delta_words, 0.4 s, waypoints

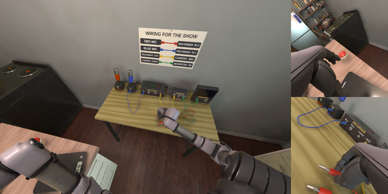R 122 742 424, -9 100 -4, -23 2 97, 8, tips 14 35 124, 21 58 126, 5 58 124, -11 40 60, -27 38 54. L -447 469 73, -3 100 9, 92 7 -40, 96, tips 15 12 123, 26 -105 124, 5 -106 125, -16 -106 122, -40 -102 103. Base. Head -46 49. Camera 779, 0 75 66, 100 0 0

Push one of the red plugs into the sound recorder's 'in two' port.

R left 10 up 41 away 18 tipnear 6 cw 15 tipleft 6 close 8t503520493i499486495m500493497r500501497l500501497 L right 0t500500500 B500500500
